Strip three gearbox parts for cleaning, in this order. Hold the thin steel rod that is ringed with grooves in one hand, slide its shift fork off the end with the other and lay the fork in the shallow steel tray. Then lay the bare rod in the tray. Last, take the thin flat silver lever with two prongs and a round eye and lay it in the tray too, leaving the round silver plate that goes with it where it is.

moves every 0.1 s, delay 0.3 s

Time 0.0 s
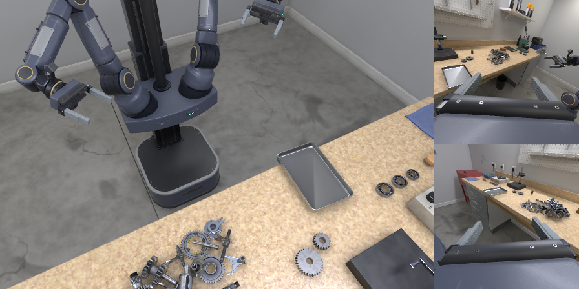C552 R410664409590529468472483406110e378616497 L537638481463520409407487535110e495629580

hold
R500497500 L500497500
R500491500e500491500 L500491500e500491500
R500483500e500482500 L500483500e500482500
R500477500e500478501 L499477500e500478500
R500473500e500479502 L499473500e500479500
R500475500e500479501 L500475500e500479500
R500478501e500479500 L500478500e500479500
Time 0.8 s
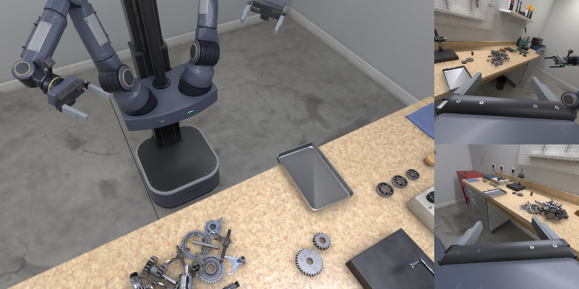C552 R410660409590529468472483406110e378613497 L537634481463520409407487535110e496625580

R500480500e500479500 L500480500e500479500
R499480500e500479499 L499480500e500479500
R499484500e500479498 L499484500e500480500
R500491500e500485497 L500491500e500485501
hold
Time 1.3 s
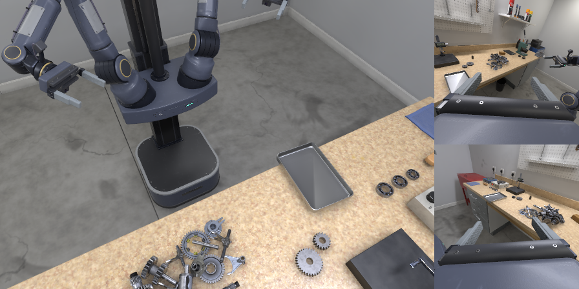C552 R410646409590529468472483406110e378601498 L537620481463520409407487535110e496614580

hold
hold
hold
R507504493500500501495 L500507492501499499495
R516509484501500502487 L501516481503499498485
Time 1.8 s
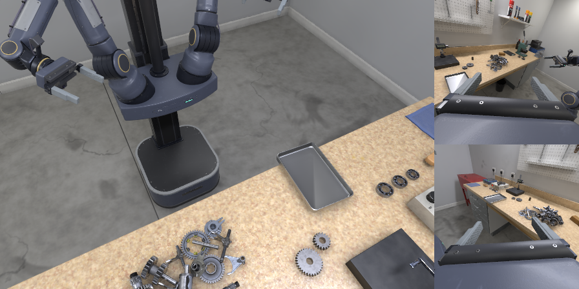C552 R410643409590529468472483406110e378595497 L537617481463520409407486535110e496608580

R526515475502501503500 L502525469505499497500
R532519469502502504478 L503532462506498497476
R534520467502502505500 L503535460507497497500
R535520466502501505491 L503535460507497496490
R535520467502501505500 L503535460507497496500
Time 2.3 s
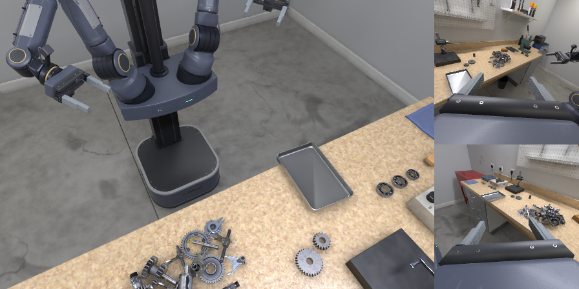C552 R419648401589532468472483406090e376595492 L537625471465526410406488533093e498605576

R535521466502502505491 L503535459507497496490
R534520467501502504500 L503534461506498496500
R535520467501502504492 L502535461506498496490
R534520467502502505500 L503534461506497496500
R534520467502502505491 L503533461506497496490
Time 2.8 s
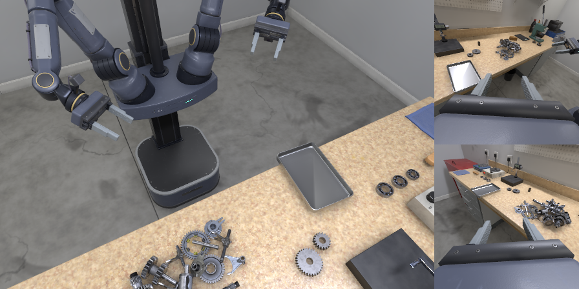C552 R438659383585542467471484405070e372597471 L539645448471540413404490527066e508599559

R534519467502501504500 L503534462507497496500
R534519468502501504491 L503534462507497496490
R535520467502502505500 L503534461506497496500
R534520467501502505491 L503533462506497496491
R534520468501502505500 L502533462506498496500
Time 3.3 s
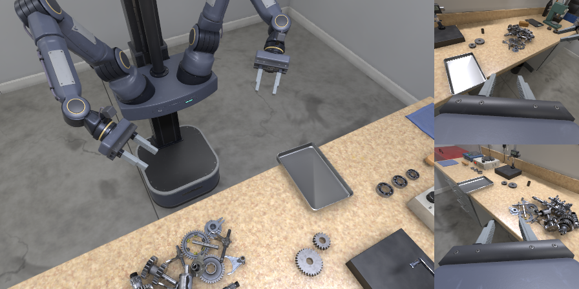C552 R457670364581550468471486405046e377604447 L541665426479553418403494522039e516597536

R534520467502502504491 L502532463506498497495
R535519467502501504500 L503527470505498497500
R534520468502501505493 L502519478503498497500
R533522471501502505500 L500509489
R531525473501502504500
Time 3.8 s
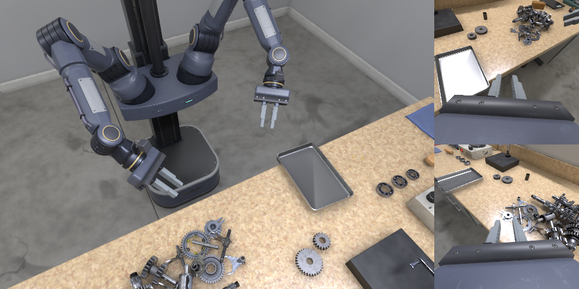C552 R476682346575558468470487406026e394614428 L542683405486564424402498517022e521601510

R527529480
R523531486
R517528490
R511523494 L500499501
R506513498
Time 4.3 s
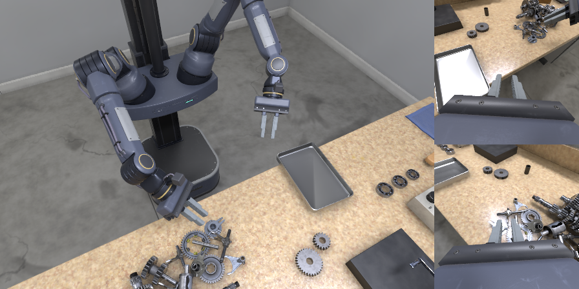C552 R494696332570564469469488406019e415630416 L543687400488565425401500516022e521604503

hold
hold
hold
hold
hold
R499498501 L499499501
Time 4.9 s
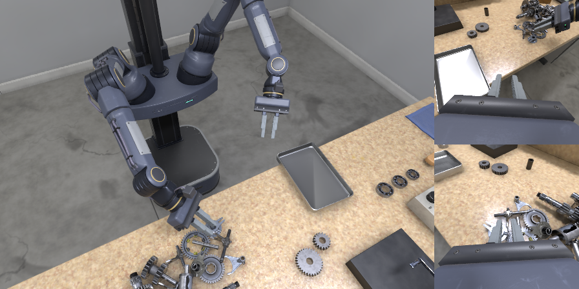C552 R498705329571563468469487406019e420640412 L543687400488565425401500516022e521604503

L499498502
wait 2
R499499501
hold
R501502500
R505508498500499500500
R507513496
R507513496
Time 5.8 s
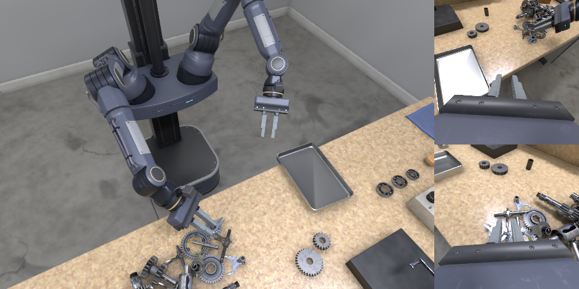C552 R498704329571563468469487406019e420639412 L543687401488565425401500516022e521604503

R507510497
R507509498 L499499501
R506507499
hold
R500500501
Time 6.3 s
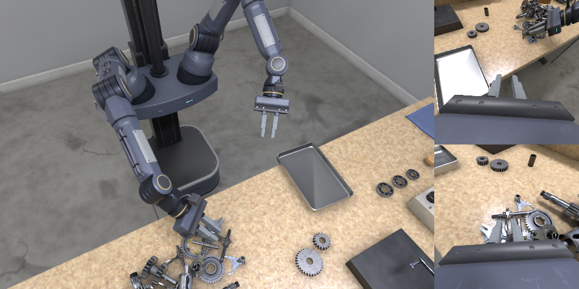C552 R502711327571563469470487406019e424646410 L543687401488565425401500516022e521604503

hold
R499499501500500500481
hold
hold
hold
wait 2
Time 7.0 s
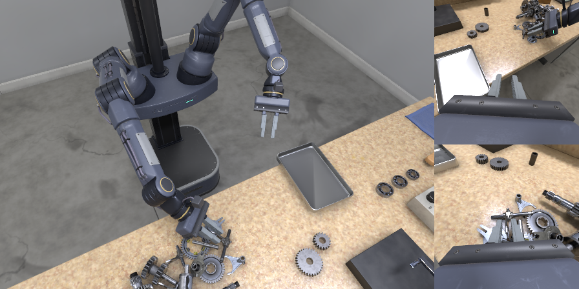C552 R503712326571564469470487406019e425649410 L543687401488565425401500516022e521604503

hold
hold
R500492501
R500483501
R500472502
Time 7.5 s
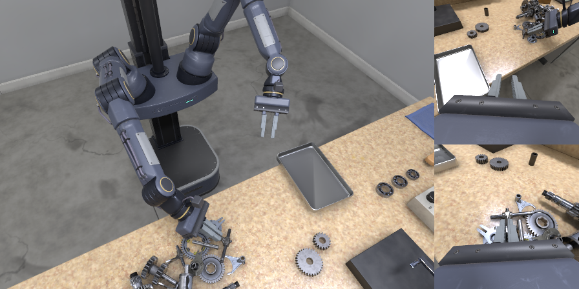C552 R503712326571563469470487406005e425649410 L543687401488565425401500516022e521604503

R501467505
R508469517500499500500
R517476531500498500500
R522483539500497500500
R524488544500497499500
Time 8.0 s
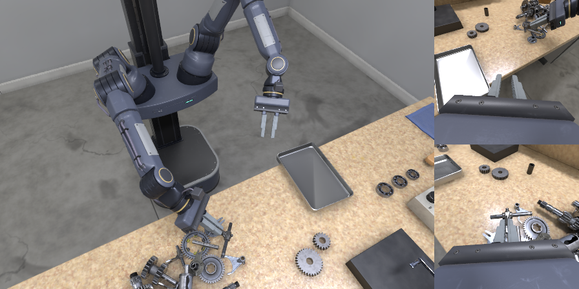C552 R504701328571564469470488405004e426644412 L543687401488565425401500516022e521604503

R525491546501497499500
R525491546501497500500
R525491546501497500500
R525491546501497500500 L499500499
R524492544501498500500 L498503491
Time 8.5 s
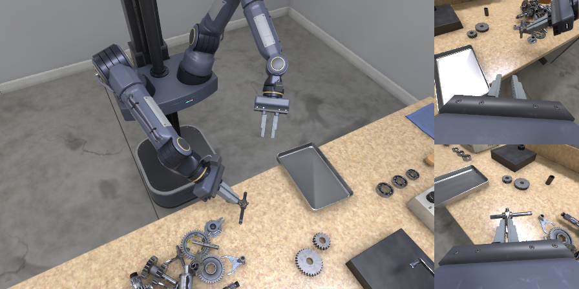C552 R517694350572564473475488404004e427629421 L543687401488565425401500516022e521604503

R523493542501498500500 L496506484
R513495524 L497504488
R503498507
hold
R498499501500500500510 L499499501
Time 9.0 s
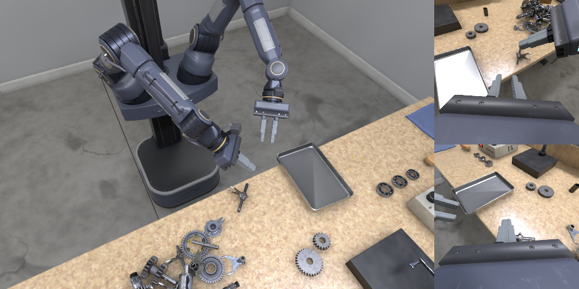C552 R529690371573564477478490403000e432620432 L542688397488565425401500516022e521605499

R493501499501501500507
R485504496502502499512
R474508492503504499500
R465511490505506498519
R465515490505506498500
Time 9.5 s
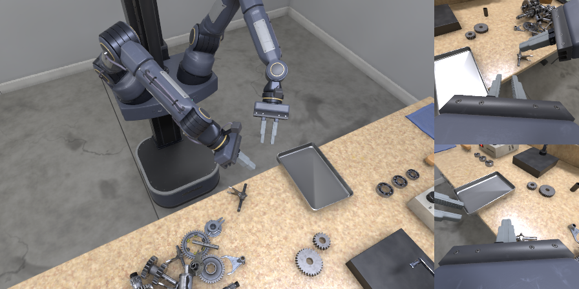C552 R529690373573564477478490403000e432619433 L542689396488565425401500516022e521606498

R467519489505506499500
R481520494503503499500
R494519497
R500513500
hold
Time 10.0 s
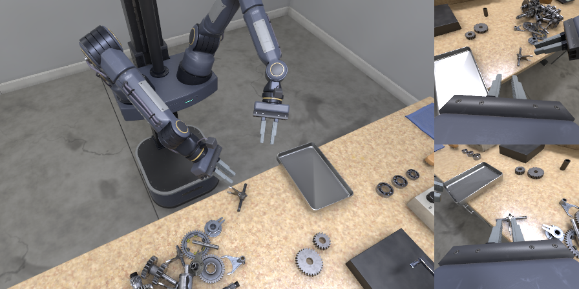C552 R513697367572564475468499405019e421619427 L542689396488565425401500516022e521606498

hold
R503506499
R507514498500500501500
R508517498
R508515498
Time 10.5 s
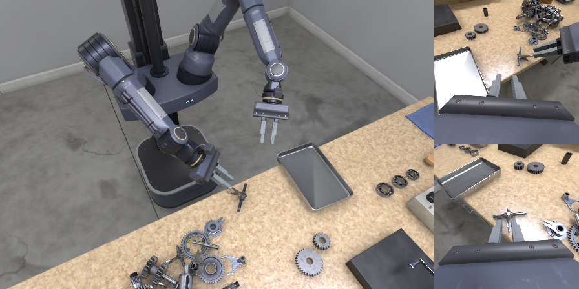C552 R512703366573564475468500405019e419622424 L542689396488565425401500516022e521606498

R507512498
R507509499
R504505499
hold
hold
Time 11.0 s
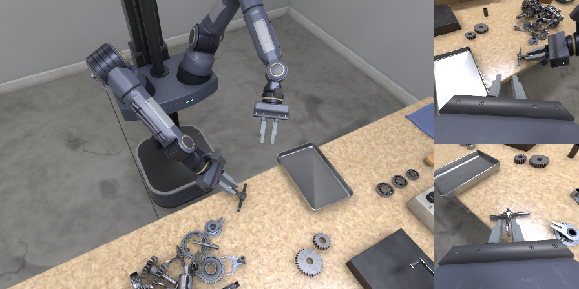C552 R516711365572565475468500405019e424628420 L542689396488565425401500516022e521606498

R499499501500500500481
hold
hold
hold
hold
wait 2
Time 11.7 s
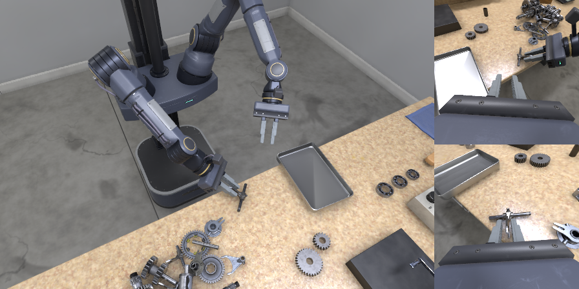C552 R517712364572565475468500405014e425629420 L542689396488565425401500516022e521606498

hold
R499492501
R499484501
R500475501
R501470502
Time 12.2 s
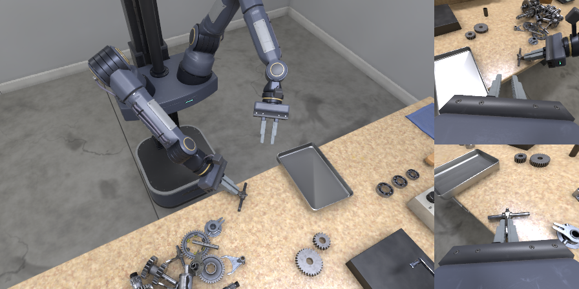C552 R517712364572565475468500405004e425629420 L542689396488565425401500516022e521606498

R508467505498497500500
R517466508497495500500 L499499499
R526471513496492501500 L498500490500499500500
R532474516494491501500 L497501481500498500500
R528481514495492501500 L497502477500498500500
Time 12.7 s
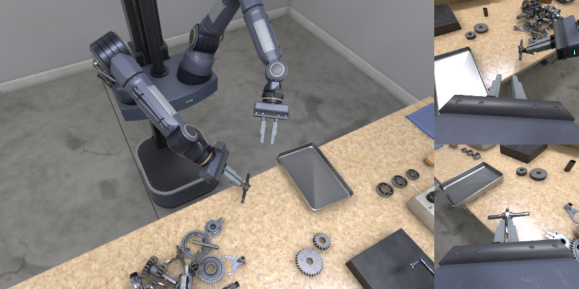C552 R519700365572565476469499405004e427622426 L542689396488565425401500516022e521606498

R519485510496494500500 L497501479500498500500
R508492505 L498500488
R502497503 L498499496499499500500
hold
hold
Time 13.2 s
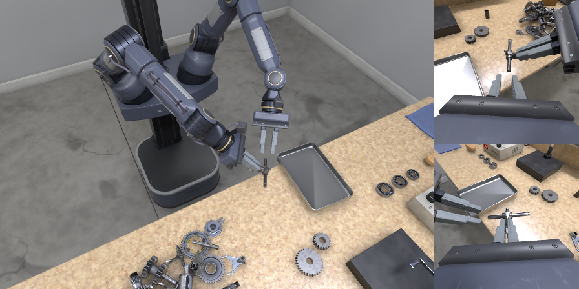C552 R533687372574564481484490402004e435621432 L541690386490565425401500513022e519609491

R499499500500500500500 L498499492
L496499483500499500500
L495500479
L496499482500499500500
L497499489
